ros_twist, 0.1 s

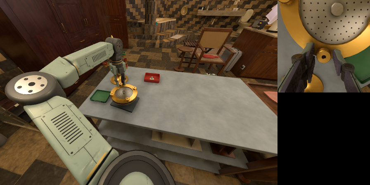R 759 95 122, 0 0 -100, -57 82 0, 33. Base. Head -3 44. Camera 238 -5 524, 72 -4 -69, -5 -100 0

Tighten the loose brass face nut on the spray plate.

twist: {linear: {x: -0.002, y: -0.006, z: -0.001}, angular: {x: 0.02, y: -0.01, z: 2.18}}
gripper: {position: 0.033}
cmd_vel: {linear: {x: 0.000, y: 0.000}, angular: {z: 0.00}}
head: {pan: 0.00, tilt: 0.00}
